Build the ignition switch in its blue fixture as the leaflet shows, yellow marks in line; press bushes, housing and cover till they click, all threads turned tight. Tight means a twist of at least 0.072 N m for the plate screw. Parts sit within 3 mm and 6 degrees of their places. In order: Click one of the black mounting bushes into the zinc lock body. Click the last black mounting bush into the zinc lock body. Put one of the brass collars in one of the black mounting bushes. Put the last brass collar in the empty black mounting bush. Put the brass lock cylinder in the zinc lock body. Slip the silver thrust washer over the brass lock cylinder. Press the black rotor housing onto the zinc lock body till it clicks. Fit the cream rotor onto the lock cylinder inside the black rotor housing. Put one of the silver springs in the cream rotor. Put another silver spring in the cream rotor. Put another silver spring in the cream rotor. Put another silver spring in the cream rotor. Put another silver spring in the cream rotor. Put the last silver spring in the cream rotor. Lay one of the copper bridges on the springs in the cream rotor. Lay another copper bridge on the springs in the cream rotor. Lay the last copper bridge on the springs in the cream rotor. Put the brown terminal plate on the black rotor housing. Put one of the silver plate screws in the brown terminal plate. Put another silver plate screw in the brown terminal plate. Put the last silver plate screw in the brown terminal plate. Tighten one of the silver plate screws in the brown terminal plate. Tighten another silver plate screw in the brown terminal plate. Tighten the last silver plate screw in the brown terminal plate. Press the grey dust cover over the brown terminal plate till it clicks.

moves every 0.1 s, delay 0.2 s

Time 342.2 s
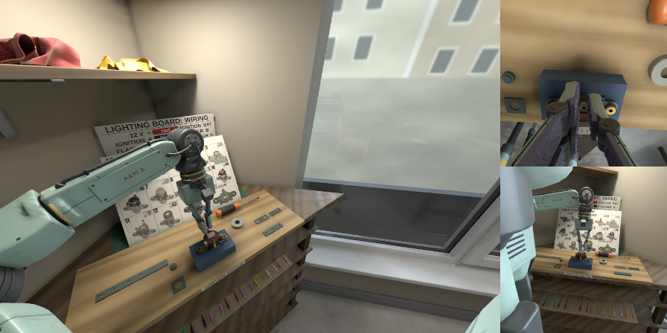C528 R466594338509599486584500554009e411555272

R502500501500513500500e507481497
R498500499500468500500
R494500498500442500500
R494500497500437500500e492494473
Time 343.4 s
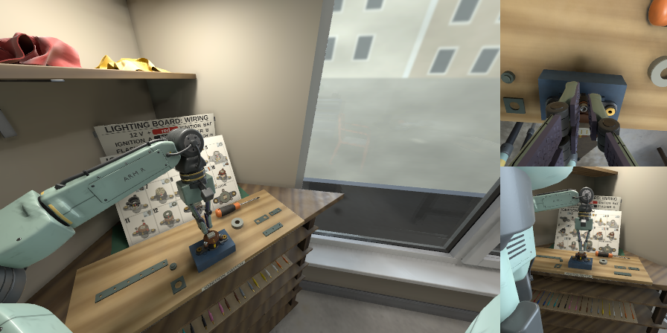C528 R466594338509599486584500554008e411555272

R501500500500513500500e505489500
R497500499500468500500
R495499498500442500500e497482474
R495500498500437500500e493492474
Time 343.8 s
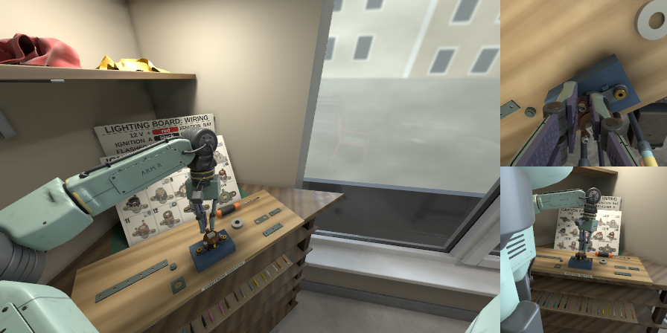C528 R467595338502599483599500512012e415552277

R496500497500438500500e489503475
R497500497500446499496e489509479
R499500499500487499500
R502500502500532500500
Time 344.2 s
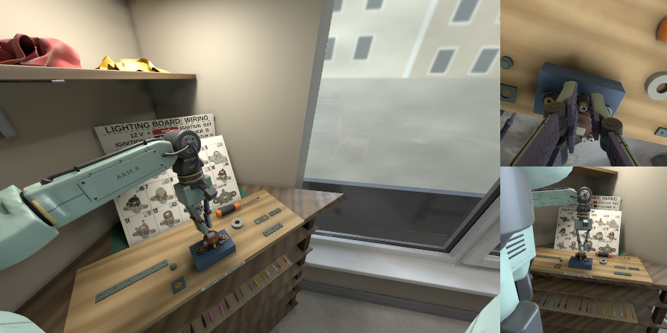C528 R466595337514599490555500584012e412549267

R504500504500557500497
R505500504500562500500e509505528
R505500502500563500500e511495521
R505500501500555500504e511486512
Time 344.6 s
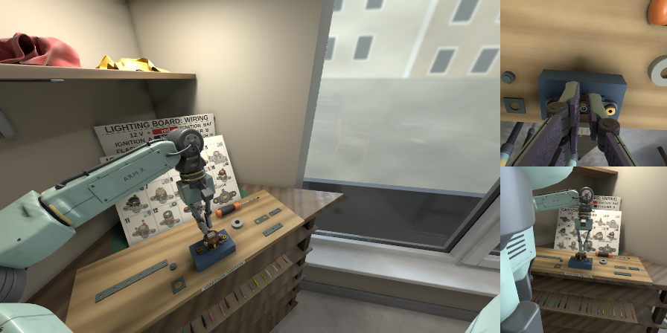C528 R466594338510598486584500554008e411555272

R502500500500515500500e506485499
R497500500500468500500
R494500498500443500500
R494500498500437500500e492494474
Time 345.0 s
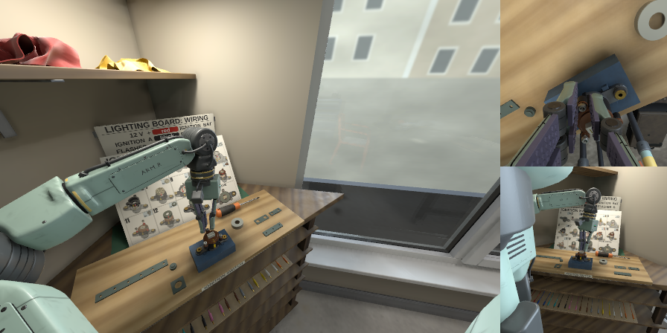C528 R468595338502598483599500512012e415551277

R496500496500437500500e489504475
R498499497500446500496e490505478
R500500499500487500500
R502500502500532500500
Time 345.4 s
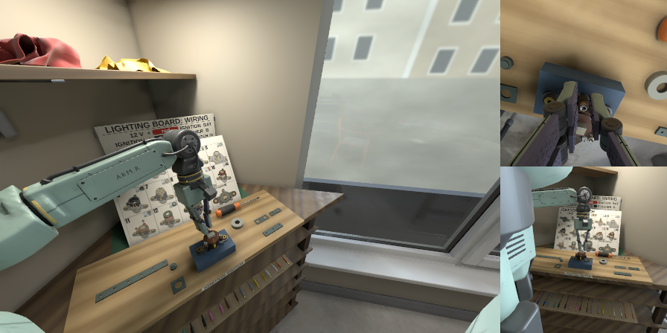C528 R466595337514599490555500584012e412549267

R504500504500557500500e504520532
R504501504500563500500e508508528
R505500502500564500497e510500523
R505500501500556500510e511488514
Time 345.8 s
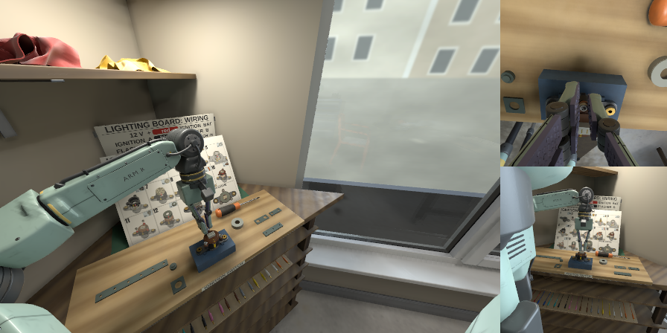C528 R467594338508599485589500545009e412555274

R502500500500515500504e507482498
R497500499500468500500
R494500498500443500500
R495500498500439500500e493493475
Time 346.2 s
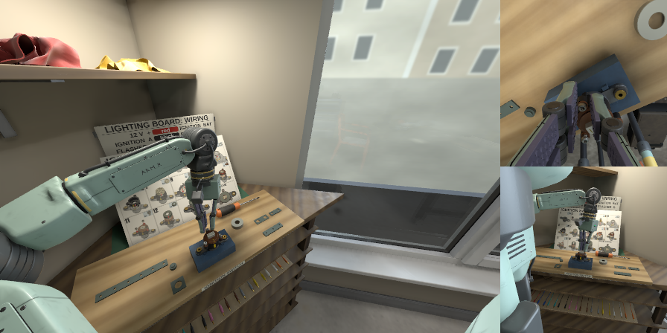C528 R468594338502599483599500512013e415551277

R497500498500445500500e491501478
R498499498500456499500e490509484
R498500498500475499500
R499500499500490500500
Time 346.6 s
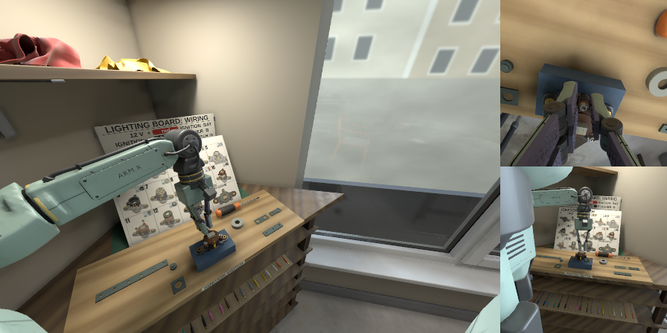C528 R466595337513599489561500579013e413548268

hold
hold
R500500500500501500488
hold
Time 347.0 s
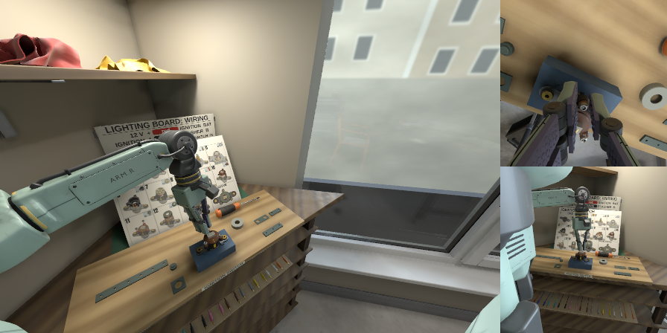C528 R466595337515599492548500588013e411549265

hold
hold
hold
hold
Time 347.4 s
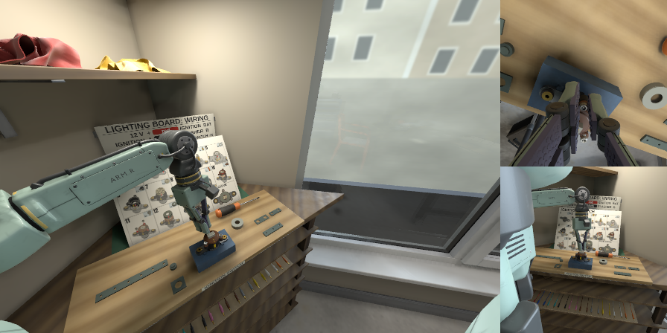C528 R466595337515599492548500588008e411549265

R500500500500501500500
R500500501500508500500
R501500502500516500500
R501500502500520500500
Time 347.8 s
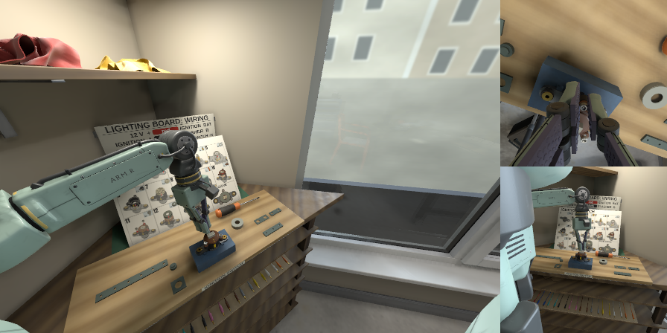C528 R466595337515599491549500587008e411549265

R501500502500520500500
R501500502500520500500
R502500501500521500500
R502500501500521500500
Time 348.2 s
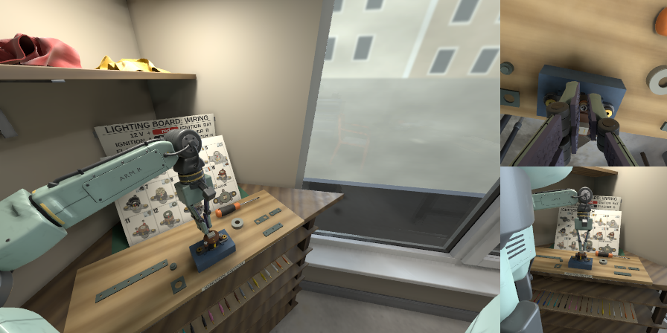C528 R466595338512598487571500570008e411553270

R502500501500521500500
R502500501500520500500e502505509
R502500501500520499500e503501507
R502500501500521499500e505491503
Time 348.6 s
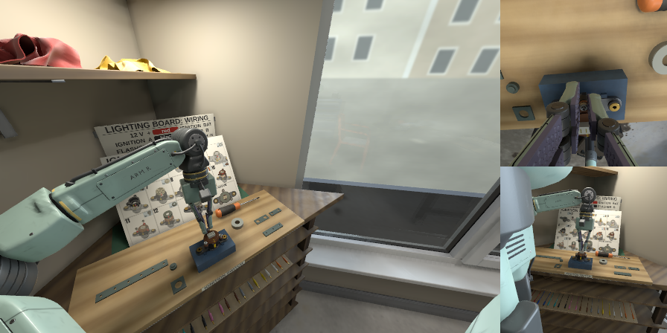C528 R467595338508598484589501546008e412556275

R502500501500520500500e505488501
R502500501501512500500
R501500501501505500500
hold
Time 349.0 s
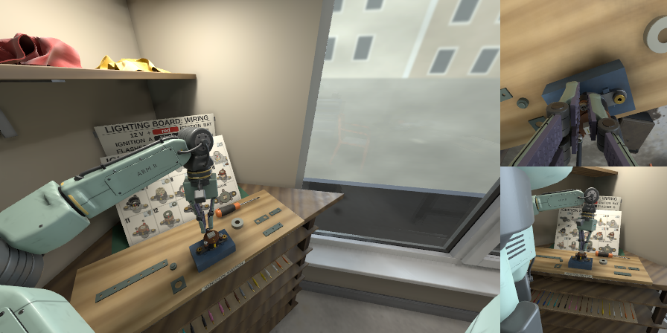C528 R467595338503598483598500519008e414553277

hold
R500500500500500500510
R500500500500499500505
hold
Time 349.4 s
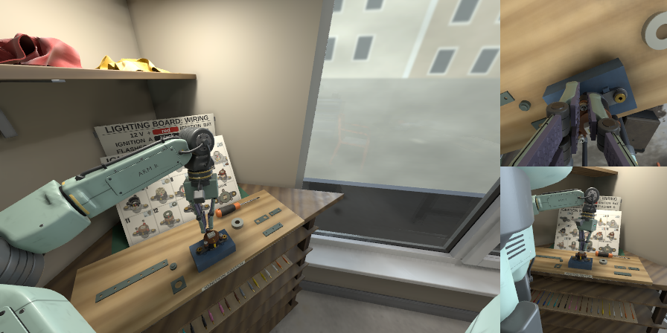C528 R467595338503598483598500518008e414553277

hold
R500500500500496500500
R498500499500476500500
R496500498500454500500e496486477
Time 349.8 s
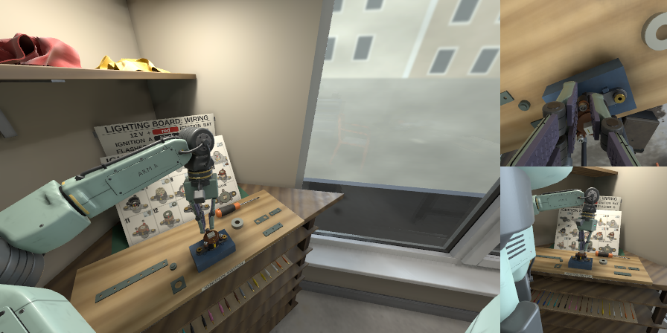C528 R467595338503598483598500521013e414553277

R495500497500440500500e495483469
R496500497500441500500e492495473
R498500498500462500500e493504484
R499500500500485500500
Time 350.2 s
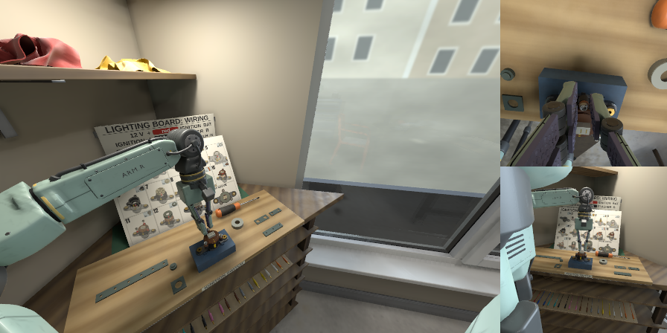C528 R466595337513598488567500575013e413549270

hold
hold
R500500500500501499487
hold
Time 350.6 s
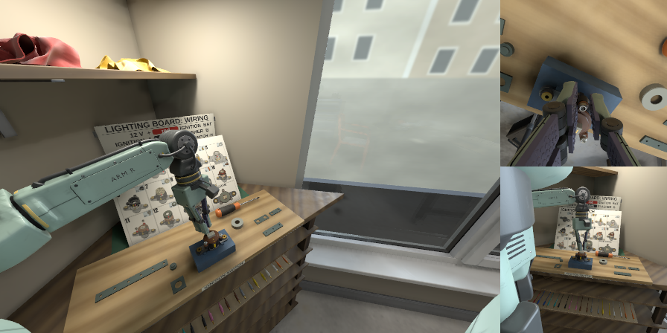C528 R466594337515599491548501588013e411549266

R500500500500500500500
hold
hold
hold
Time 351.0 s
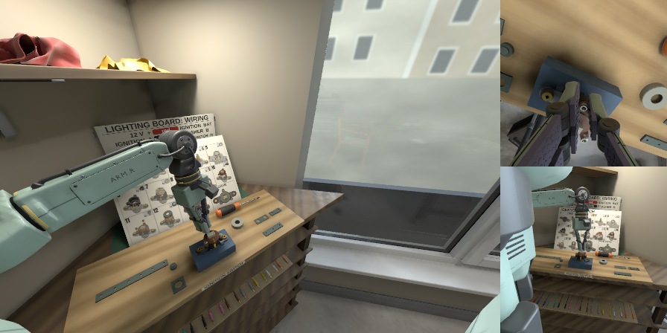C528 R466595337515598491548500588008e411550266

R500500500501501500500
R501500500501508500500
R501500501500516500500
R501500502499520500500
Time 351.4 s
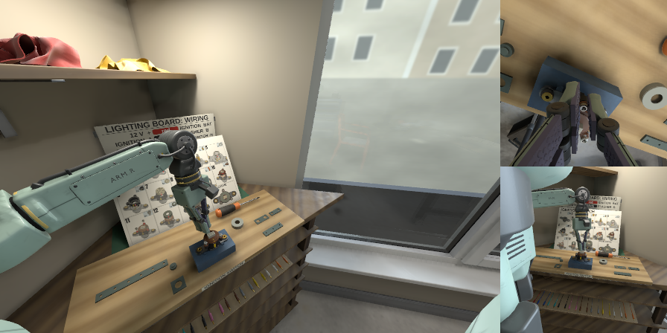C528 R466595337515599492549500587008e411550266

R501500502500520500500
R501500501501515500500
R501500501500510500500
R501500500500507500500
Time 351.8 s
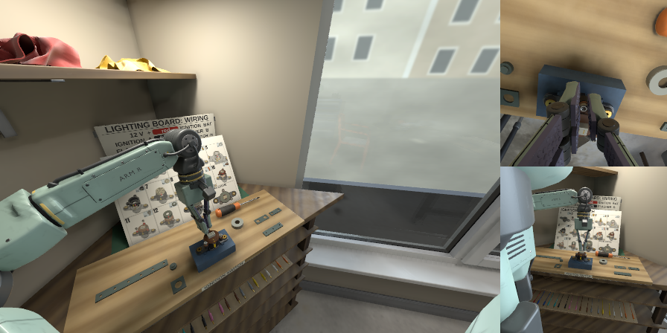C528 R466594338512598488571500571008e411553270

R501500500500507500500e501500503
R501500500500507500500
R501500500500507500500
R501500500500507500500
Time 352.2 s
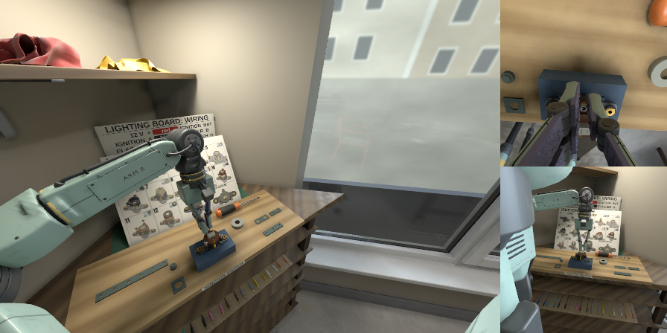C528 R466595338511599487578500563008e412554272

R501500501500507500500
R501500501500507500500
R501500500500507499500
R501500500500507499500
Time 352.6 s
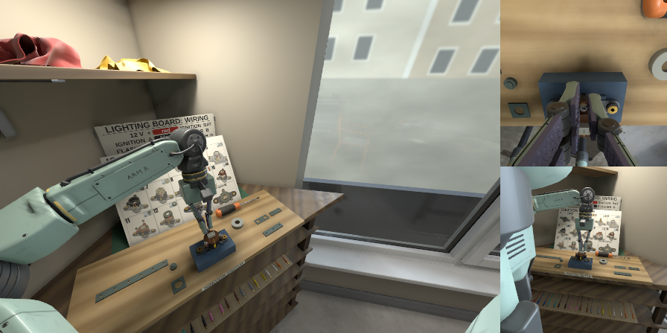C528 R466595338509599485584500555008e412554273

R501500500500508500500
R500500500500500500500
hold
hold
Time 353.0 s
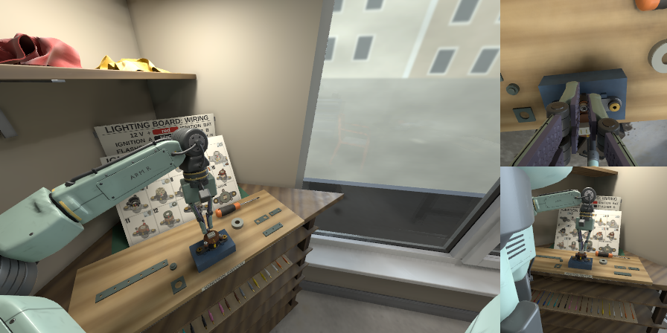C528 R467595338508598485589500546008e412555275

hold
hold
R501500500500508500500
R502500501500516500500e503501507
R502500501500520500500e505491504
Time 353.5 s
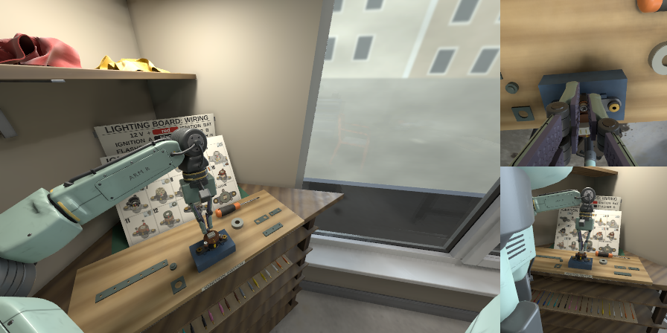C528 R467595338508598485588500547008e412556275

R502500501500521500500e505489502
R502500501500521500500
R502500501500519500500
R502500500500512500500
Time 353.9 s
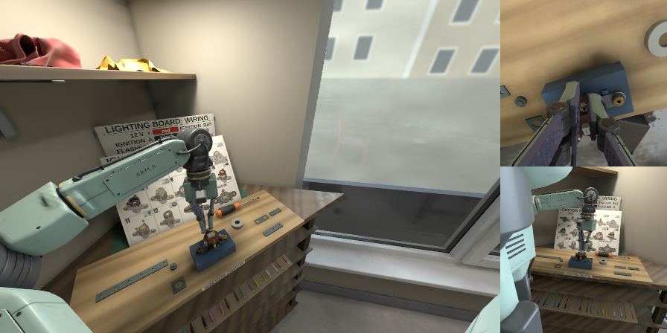C528 R467595338504598483597500523008e414553276

R501500500500505500510
R501500500500501499505
R500500500
hold
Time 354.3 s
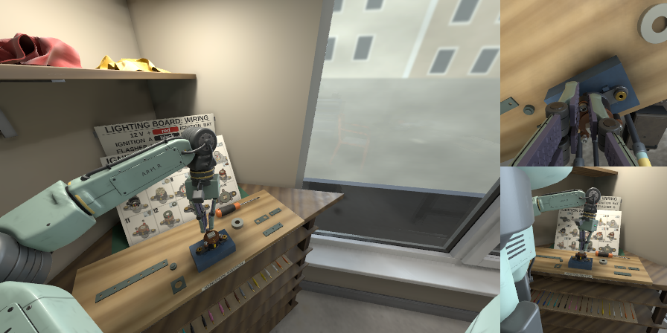C528 R468594338501598482600500509011e414554279

hold
hold
R500492500
R500484498501499500503
R502484487508495501500e496487479
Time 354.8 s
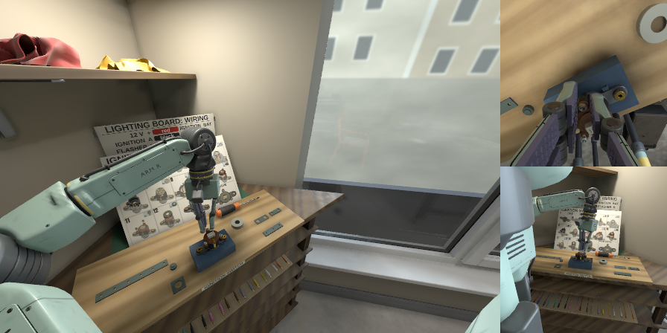C528 R468594338502598482600500509013e414554278

R504490475515490503500
R505496463521485505500
R506501460523483505500
R504506470517487503500
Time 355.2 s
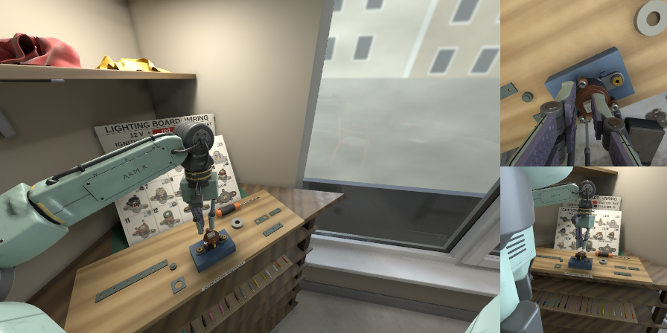C528 R469589332500600497598501518016e412551270

R502507484508494501500
R500506496502498500500
hold
hold
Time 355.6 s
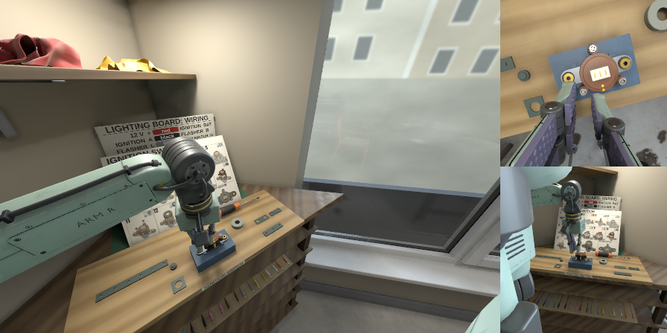C528 R470591321494598517595500533016e408550252

hold
R501503500499498500497
R501506500499496500500
R500507500500496500500
R500506500500497500500
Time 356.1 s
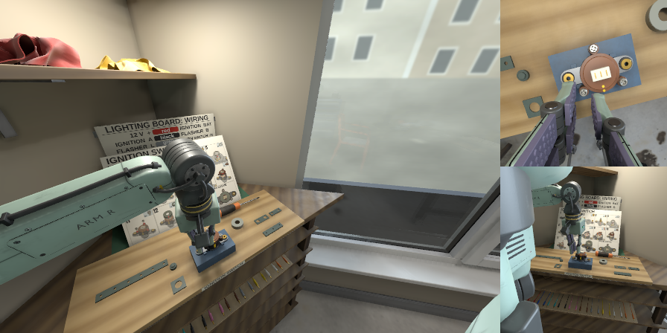C528 R470592321494598517594500534016e408550252

R500504500
R500502500500503500495
R498501500500517500500e495512498
R497500500500532500500
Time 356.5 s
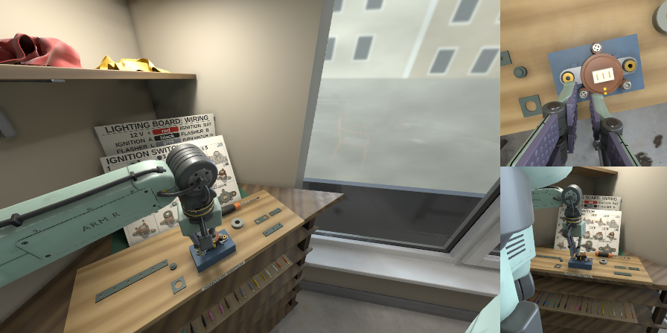C528 R470594321493599516592500538013e408550252

R496500500500542500500
R496500500500548500497e490535503
R496500501500549500500e494521498
R497500501500543500504e496516499
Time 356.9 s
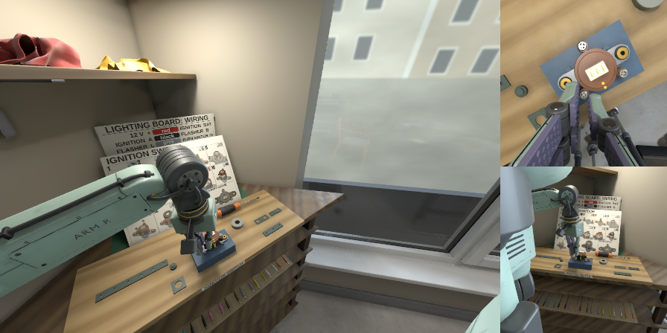C528 R469594321500599517600500501009e405559252

R500500501500511500500
R502500500500476500500e505479493
R504500499500455501500
R504500498500451500500
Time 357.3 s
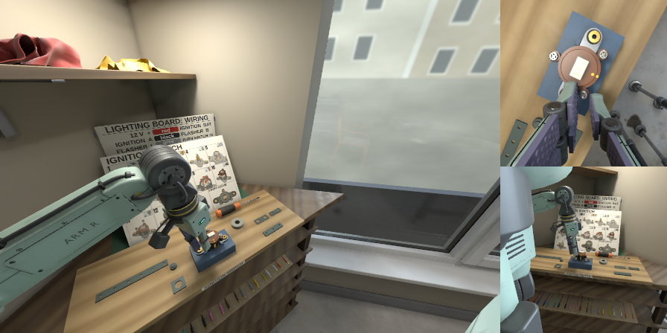C528 R468594321509598515588499453013e403566252

R504501500500451500500
R504500501501457500495e509478507
R501499500501489500500e499506509
R498500499500525499500
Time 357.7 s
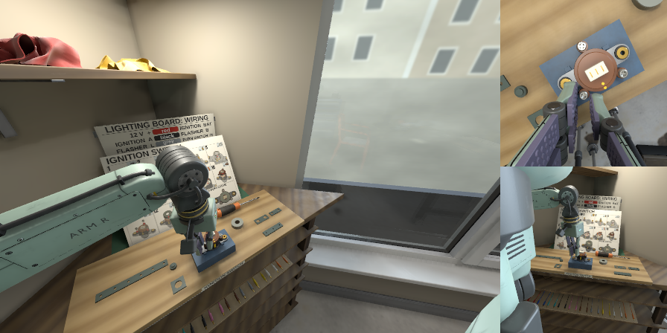C528 R470595321497599517598500517013e408550249

R495500500500546499500
R495500501500550500500e490537504
R496500501500550501500e494521498
R497500501500543500504e497513499
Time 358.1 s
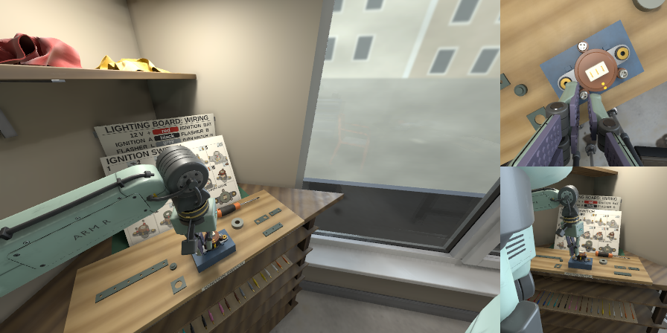C528 R469594321502598517600500492009e404563252

R499500500500510500500
R502501500500474500500
R504500499500455501500e509464491
R505500499500451500500e513458491
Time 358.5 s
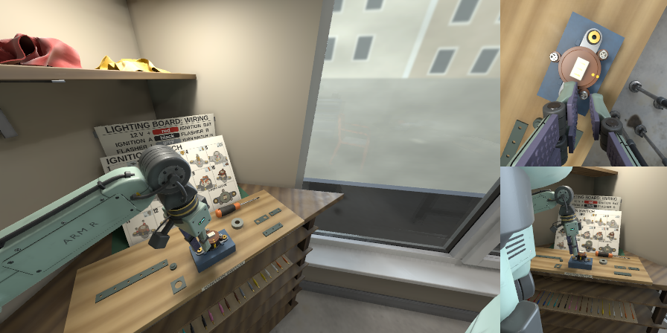C528 R468594321509598515588499453013e403565251

R505500500500450500500e513463498
R504500500500456500495e509479508
R501499500500489500500e498506509
R497500500500525500500
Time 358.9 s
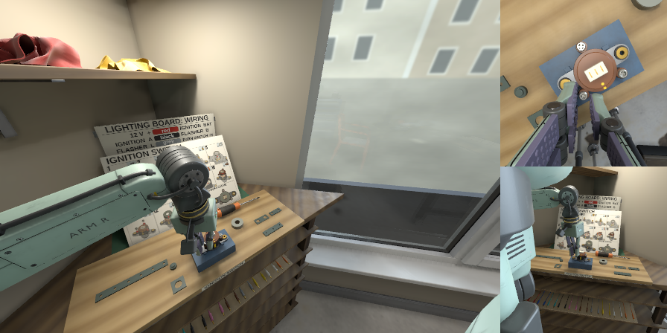C528 R470595321497599517599500517013e408550249

R495500500500545499500
R496500500500549499500e489539504
R496500501500550500500e493525499
R497500501501544500504e497514498
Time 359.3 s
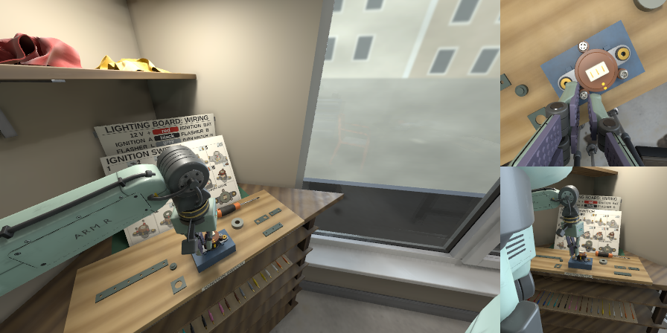C528 R469594321500599517600500502009e405558252

R499500501500511500500
R502500499500475500500
R504500498500455501500e510462490
R505500499500450501500e513455490
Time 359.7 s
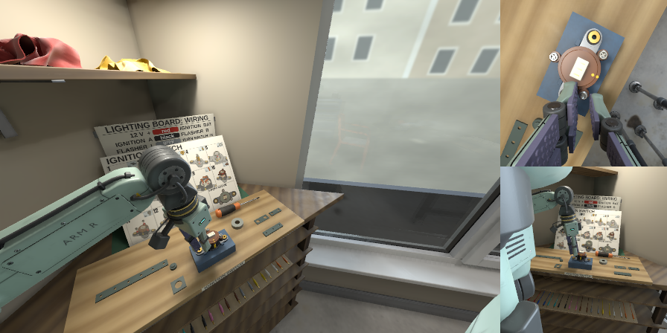C528 R468595322509598515588499453013e403565251

R504500500500450500500e512468502
R503500501500457500495e508481508
R501500500500489499500
R498500500500525500500
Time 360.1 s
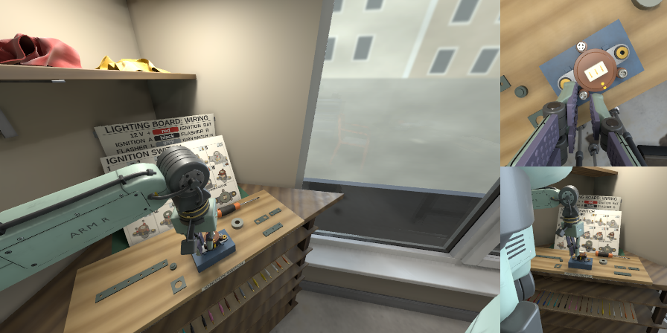C528 R470595321497599517599501517013e408550249

R496500500500545499500
R495500500500550500500e488541505
R496500501500550500500e493525499
R497500501500544500504e497512498
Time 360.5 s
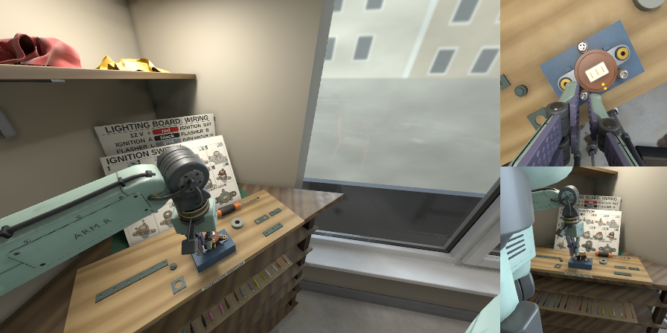C528 R469595321500599517600500501009e405558252

R499500500500511500500
R502500499500475500500
R504500499500455501500e509464490
R505499499500451501500e513458492
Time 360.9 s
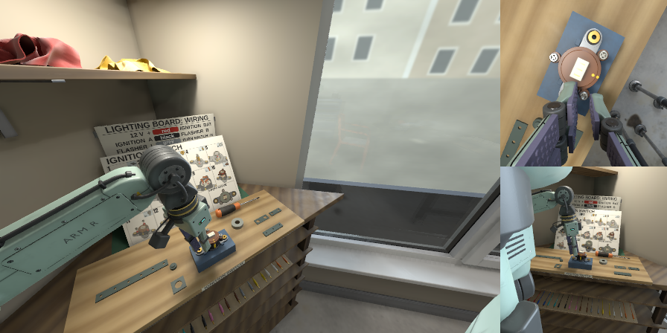C528 R468595321509599515588499453013e403564251

R505500500500450500500e511469502
R503500501501457500495e508482508
R500500501501490500500
R498500499500525500500
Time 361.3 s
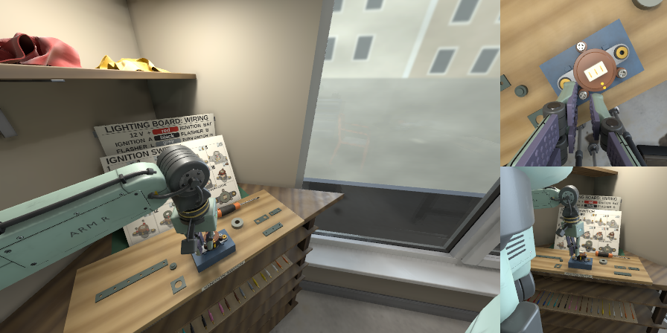C528 R470594321497599517598501518013e408550249

R496500499500545499500e486540502
R496500500500549499500e489540505
R496500501500550500500e493526500
R497500501500543500504e497513499
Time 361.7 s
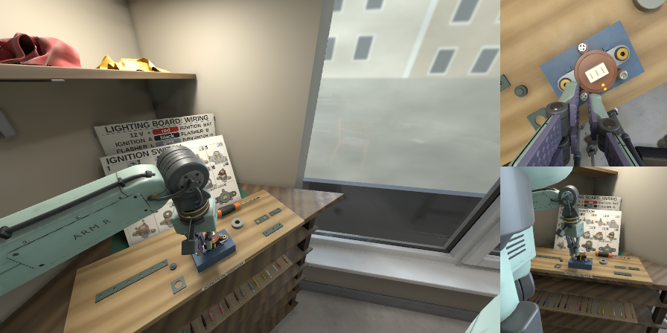C528 R469595321500598518600500502009e405558251

R499499500500510501500
R502499499500475500500
R504500499500455500500e510463490
R504500499500450500500e513458491
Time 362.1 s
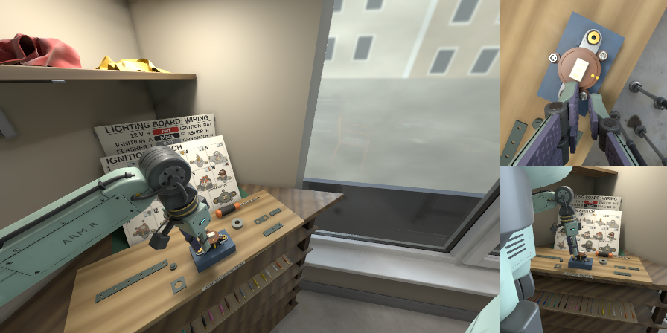C528 R468595321509598515588500453013e403564251

R504500500500453500500e511472503
R504500500500459500500e508483509
R502500501500475500500
R501500500500489500500
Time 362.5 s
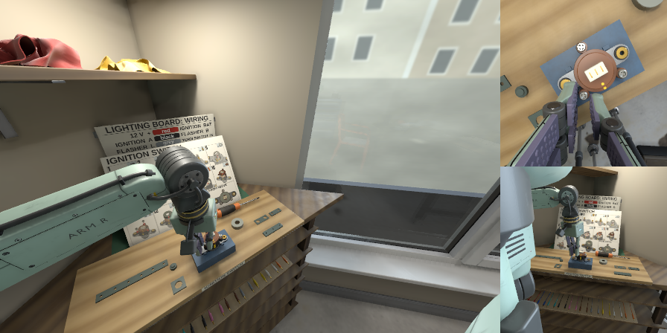C528 R470595321497598517599500516013e407550249

R500500500
hold
R500500500500503500495
R499500499500517500500
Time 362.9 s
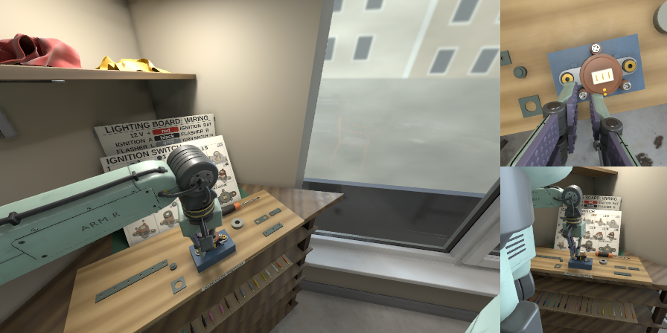C528 R470595321493598516592500538013e409547251

R497500499500533500500
R496500500500543500500e487537502
R496500500500547500500e489538505
R496500501500550500500e492531504
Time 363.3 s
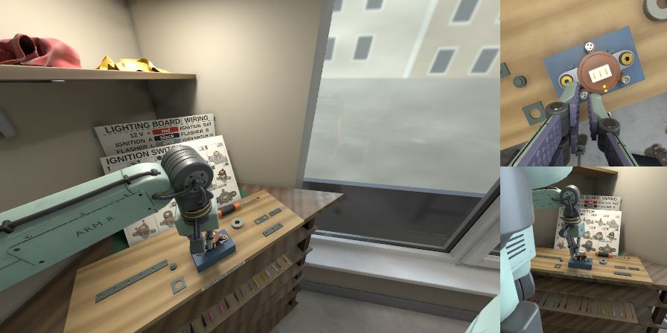C528 R470595321497598517599500517009e406554251

R496500501500543500504e497514499
R499500500500511500500e501493493
R502500499500475501500
R504500499500454501500e510461490
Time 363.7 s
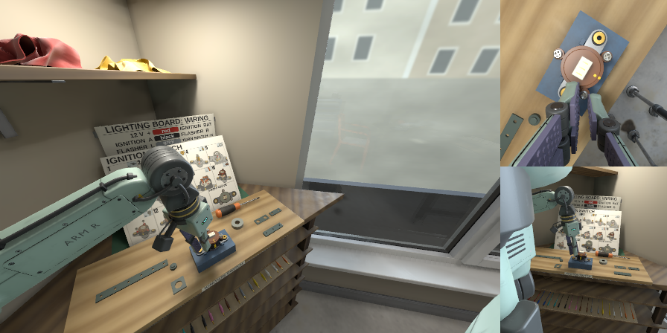C528 R468594321509598515586500450010e403564251

R505500499500450500500e514457491
R504500500500450499500e512470502
R504500501500456500495e507486513
R501500501500490500500e496513513
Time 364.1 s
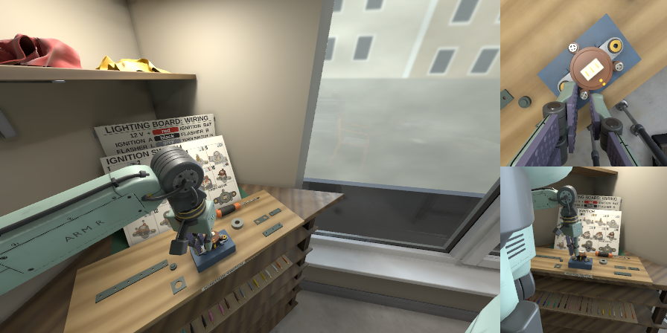C528 R470595321498599517600500509013e408549248

R498500500500525500500
R495500499500545499500
R495500500500549500500e489537502
R496500501500550500500e494522498
